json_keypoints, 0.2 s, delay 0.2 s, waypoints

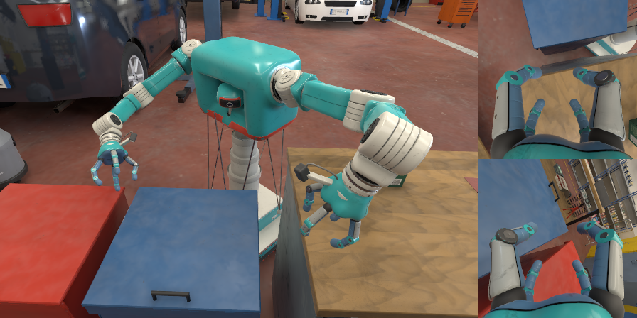R 617 89 856, 32 87 -38, 95 -28 17, 80, tips 0 -47 123, 47 0 123, 0 47 123, -47 0 123. L 424 640 976, 8 -29 -95, -19 -94 27, 66, tips 0 40 123, 39 0 123, 0 -39 123, -40 0 123. Camera 782 791 1383, -56 -59 -58, -73 68 1
{"right": {"points": [578.3, -14.8, 901.2, 569.5, 103.2, 847.4, 664.1, 75.6, 864.4], "thumb": [0.0, -46.9, 123.3], "index": [46.5, 0.0, 123.0], "middle": [0.0, 46.5, 123.0], "ring": [-46.9, 0.0, 123.0]}, "left": {"points": [414.4, 675.2, 1090.9, 415.5, 599.8, 988.2, 431.6, 680.6, 964.7], "thumb": [0.0, 39.6, 122.9], "index": [39.4, 0.0, 122.9], "middle": [0.0, -39.5, 123.0], "ring": [-39.6, 0.0, 122.7]}}

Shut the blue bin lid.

{"done": true}
